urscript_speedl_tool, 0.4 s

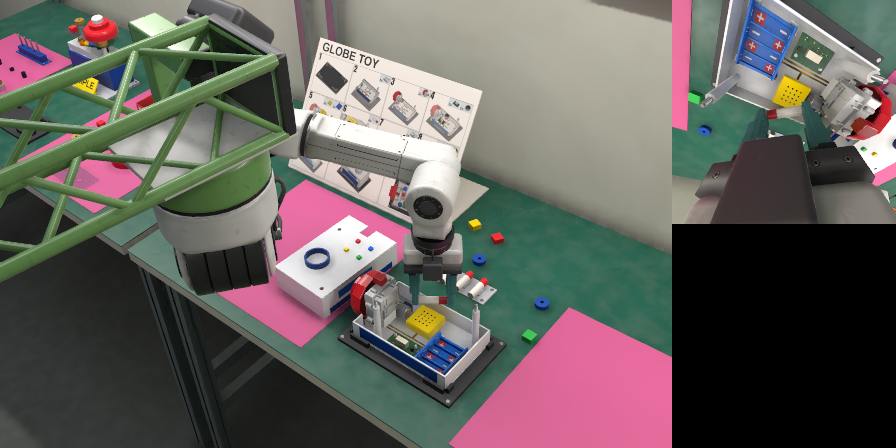R 87 987 979, 0 100 1, -100 0 9, 49. Base. Camera 1068, -5 64 77, 100 8 0

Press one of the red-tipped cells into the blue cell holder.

speedl(in_tool([0.208, -0.004, 0.044, 0.01, 0.00, 1.30]), a=5)
rq_move(133)
set_base([0.000, 0.000, 0.000])
